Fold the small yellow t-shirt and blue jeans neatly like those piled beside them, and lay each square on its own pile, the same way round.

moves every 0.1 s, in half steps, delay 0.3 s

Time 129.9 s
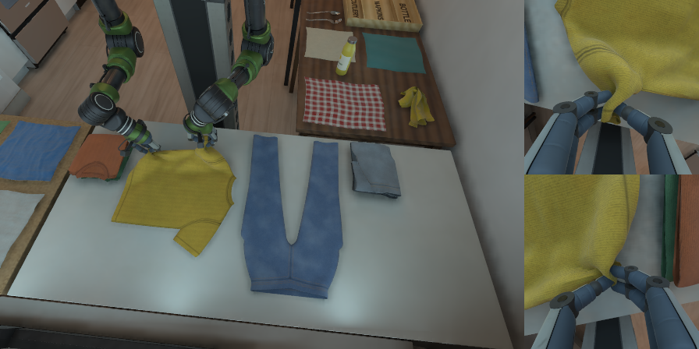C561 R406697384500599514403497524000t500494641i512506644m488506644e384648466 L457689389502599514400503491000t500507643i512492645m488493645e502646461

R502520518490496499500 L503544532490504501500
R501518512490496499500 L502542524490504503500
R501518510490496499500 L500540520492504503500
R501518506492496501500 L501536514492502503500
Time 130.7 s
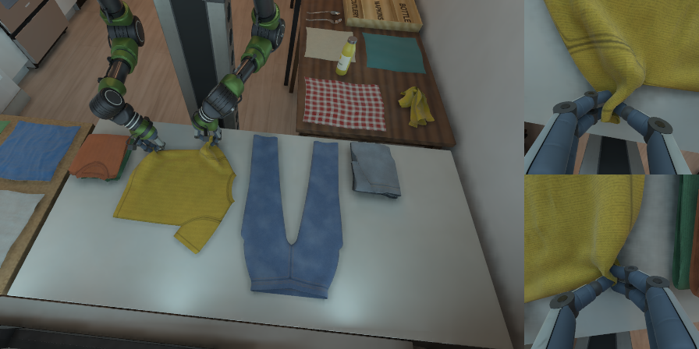C561 R407704389500600502402500519000t500494641i512506644m488506644e383645477 L458703399500600502400500495000t500507643i512492645m488493645e512639476

R492502501t500487505i500511503m500512503 Lt500510503i500493501m500491502
R492502503t500482504i500516503m500514503 Lt500515502i500487501m500488501
R492502503m500507501 Lt500509501i500490501m500493501
R492502503t500485501i500516501m500507500 Lt500513501i500486501m500489501
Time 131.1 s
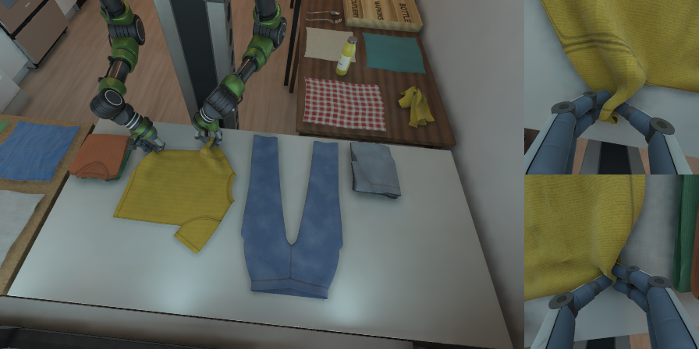C561 R406705390500600500402500518004t500489643i512510644m488511645e383644479 L458705399500600500400500495006t500512644i512489645m488488646e513639477

R492504503i500514501m500503500 Lt500510501i500489501m500491501
R492504501t500488500i500516501m500505500 Lt500512500i500487500m500488500
R492504501t500489500i500514501m500506500 Lt500510499i500488500m500488500
R492504501t500490500i500513500m500506500 Lt500509499i500489500m500489500
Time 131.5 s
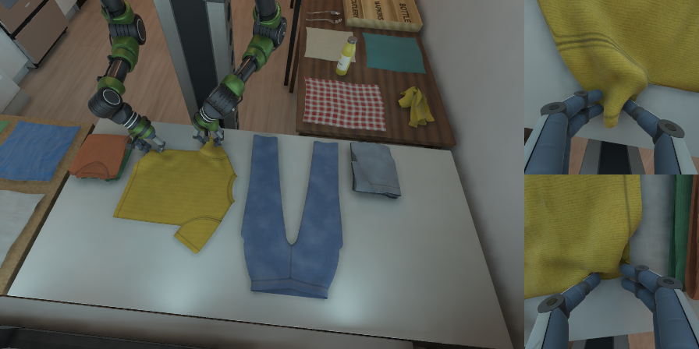C561 R404705390500600500402500518031t500474646i512522646m488521646e384644479 L458705400500600500400500495029t500524646i512477646m488479646e513639477

R492504503t500491499i500513500m500507500 Lt500509499i500489500m500489500
R492504503 Lt500503500i500495500m500496500
R492502503t500494500i500512501m500505500 Lt500492499i500505500m500506499
Rt500496500i500507501m500498500 Lt500484498i500512499m500513499
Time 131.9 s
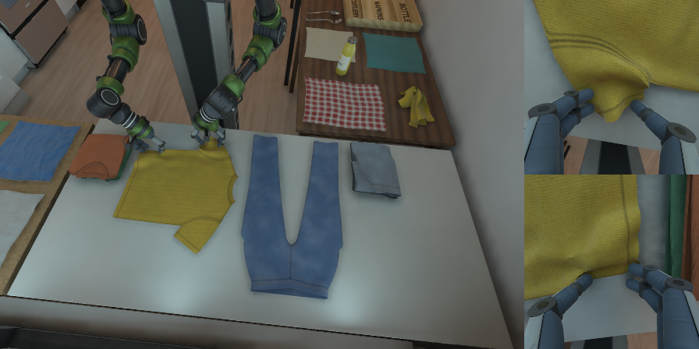C561 R403705390500600500402500518049t500464645i512532646m488528647e385644479 L458705400500600500400500495052t500536645i512466646m488468646e513639477

R494502501500500500500t500507500i500496501m500493499 Lt500483497i500514499m500514498
R496502502t500517497i500485498m500486497 Lt500493499i500507500m500506500
Rt500526494i500478497m500481495 Lt500506502i500496501m500494501
Lt500514503i500489502m500487502
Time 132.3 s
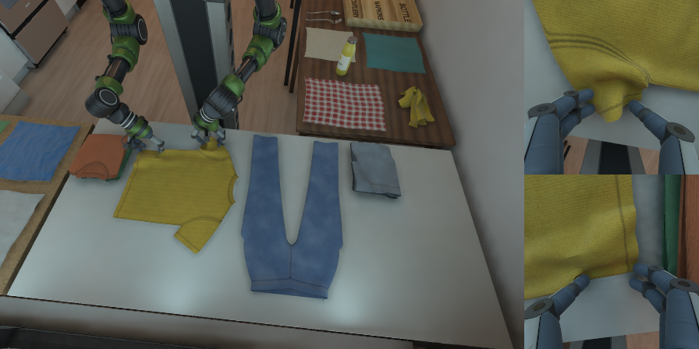C561 R402705390500600500402500518057t500460645i512538646m488531647e385644480 L458705400500600500400500496040t500528644i512470645m488472645e513639477

Rt500509499i500490499m500491499 L500500500t500513502i500488501m500486501
Rt500500502m500497501 Li500489501m500488501
Rt500496503i500500501m500500502 Li500491501m500491500
Rt500496503i500501502m500501502 Li500493501m500494500
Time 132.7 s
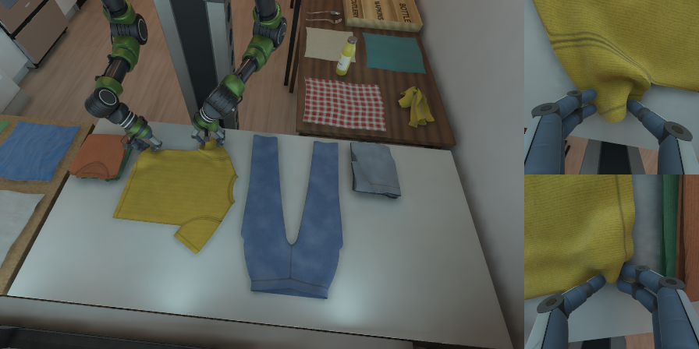C561 R401705391500600500402500518013t500485640i512518643m488513642e385644480 L458705400500600500400500495046t500532645i512470646m488470646e513639477

Lt500504500i500492500m500493500
Rt500497502i500502502m500501502 Li500492500
Lm500498500
Lt500501500m500501500
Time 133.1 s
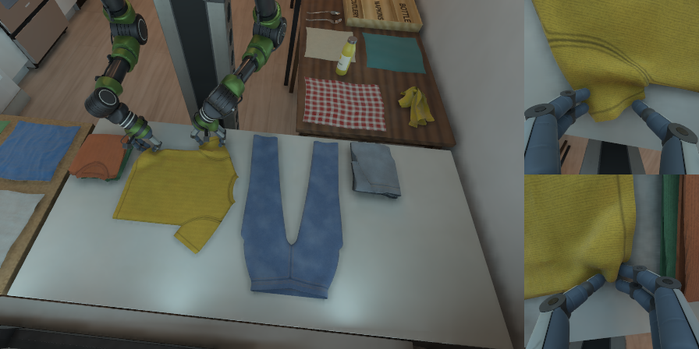C561 R401705391500600500402500518016t500482643i512517645m488512645e385644480 L458705399500600500400500495060t500538645i512462646m488460646e513639477

Ri500501501 Lt500499500i500498500m500500501
Lt500494499i500505500m500504500
Lt500489499i500509500m500508500
Lt500487498i500511499m500510499
Rt500499501 Lt500492499
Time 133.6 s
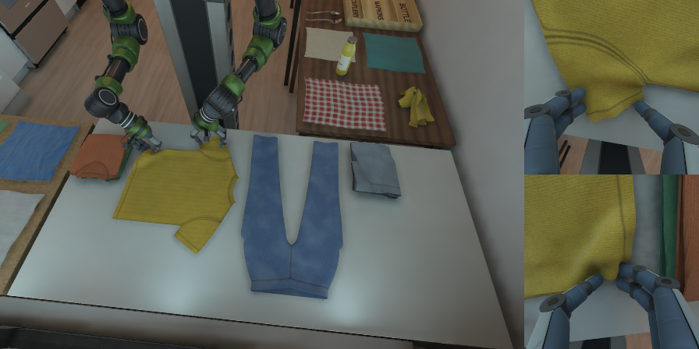C561 R401705391500600500402500518018t500480644i512517646m488513646e385644480 L458705399500600500400500495066t500540645i512457646m488457647e513639477

Lt500495500i500507500m500506500
Lm500504500
Lt500500501
Lt500500501
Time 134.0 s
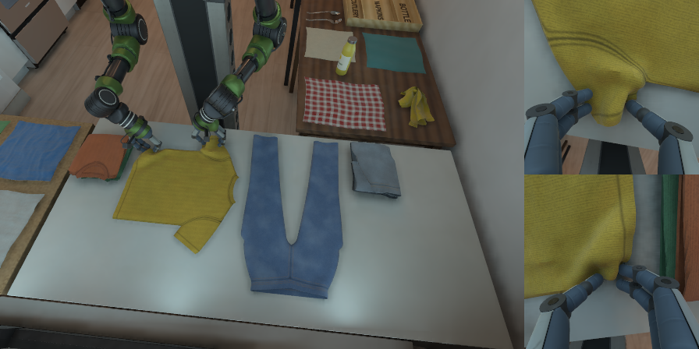C561 R401705391500600500402500518018t500480645i512517646m488513646e385644480 L458705400500600500400500495045t500528644i512466645m488466646e513639477

hold
Rt500498500i500502500m500501500 Lt500500501i500501501
R500500500t500493501i500508501m500509501
R500498500t500487501i500515501m500518501
Rt500485500i500516500m500520500 Lm500501501
R500496500t500487500i500514500
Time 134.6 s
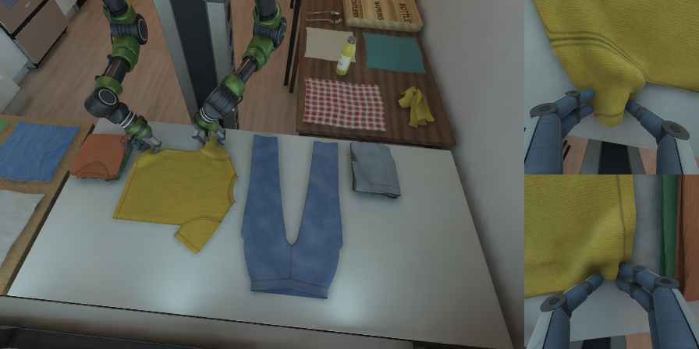C561 R401705391500600500402500518018t500480645i512517646m488513646e385644480 L458705400500600500400500495041t500527645i512469646m488468646e513639477

R500496500i500511500
R502494500t500498500i500504500 Li500502500
R502494500i500500501 Lm500501500
R502492500t500501500i500498500
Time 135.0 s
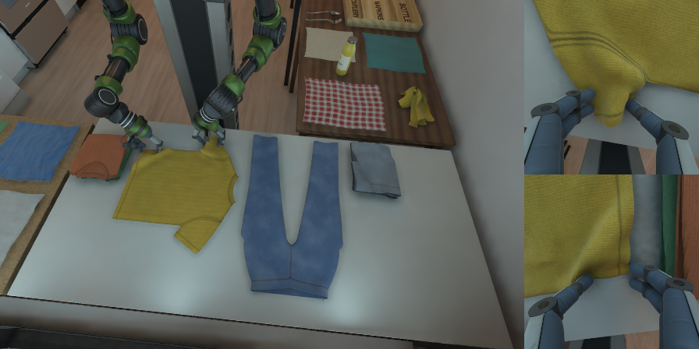C561 R401704391500600500402500518052t500464645i512534646m488533647e385644480 L458705400500600500400500495041t500528646i512469646m488469647e513639477

R502490498
R502488498
R504488496
R504488496
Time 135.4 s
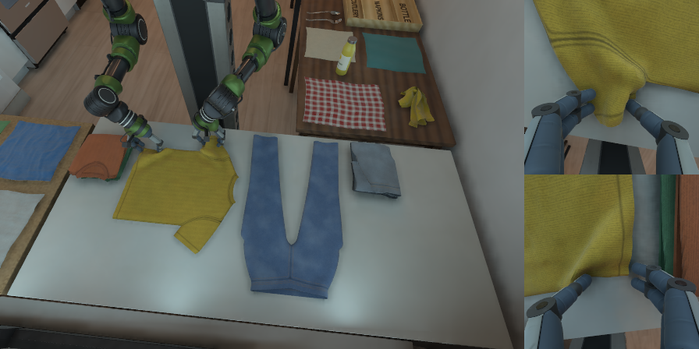C561 R401703391500600500402500518055t500463646i512536647m488535646e385644480 L458705400500600500400500495041t500528646i512470646m488469647e513639477

R502490498
R500492498
hold
hold
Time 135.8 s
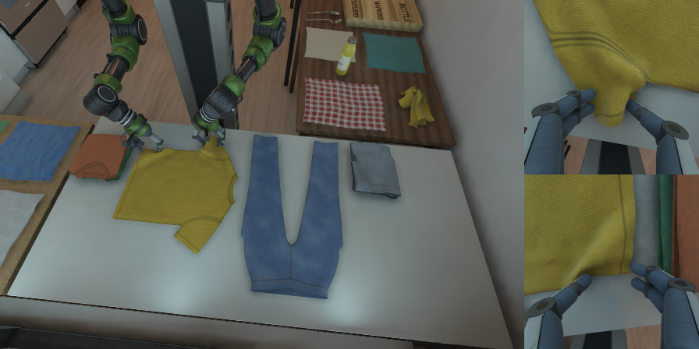C561 R402701390500600500402500518054t500463646i512535647m488535646e385644479 L458705400500600500400500495041t500528646i512470646m488469647e513639477

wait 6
R504502496 Lm500501500
R511502495500500502500 Lt500501500m500502500
R515504495 Lt500502500
R515504495 Lm500502500
